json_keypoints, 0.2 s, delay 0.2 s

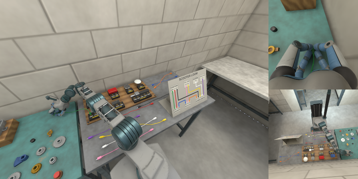R 720 473 881, 11 73 -68, 63 -58 -52, 15, tips 0 -15 156, 15 0 156, 0 19 157, -19 0 157. Base. Head -28 42. Camera 14 125 1553, 65 -34 -67, -46 -89 0
{"arm": {"points": [706.5, 386.2, 962.9, 708.8, 483.3, 890.4, 730.8, 463.0, 872.3], "thumb": [0.0, -14.7, 155.6], "index": [15.1, 0.0, 155.6], "middle": [0.0, 19.2, 157.2], "ring": [-19.3, 0.0, 157.2]}, "base": [0.0, 0.0, 0.000], "head": [-0.483, 0.740]}

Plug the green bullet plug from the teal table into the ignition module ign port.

{"arm": {"points": [706.0, 379.1, 999.5, 712.6, 472.0, 923.1, 725.5, 460.2, 912.6], "thumb": [0.0, -15.1, 156.1], "index": [15.4, 0.0, 155.4], "middle": [0.0, 15.9, 155.7], "ring": [-15.9, 0.0, 155.7]}, "base": [0.1, 0.0, 0.000]}
